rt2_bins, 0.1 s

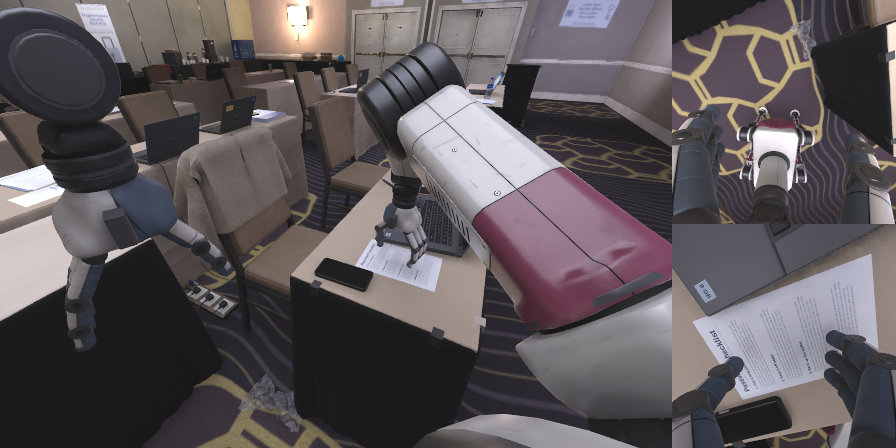R 588 -541 43, 0 0 -100, -98 -21 0, 88, tips 0 -54 145, 23 52 147, 0 52 147, -23 52 147. L 530 -22 270, 0 0 -100, 0 -100 0, 126, tips 0 76 145, 23 -74 147, 0 -74 147, -23 -74 147. Camera 218 -53 520, 67 -50 -55, -60 -80 0

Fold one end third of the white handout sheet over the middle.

0 132 130 130 128 128 97 88 128 128 128 128 127 128 128 127 128 128 127 128 128 128 128 128 128 128 0 128 128 128 128 128 128 128 128 128 128 128 128
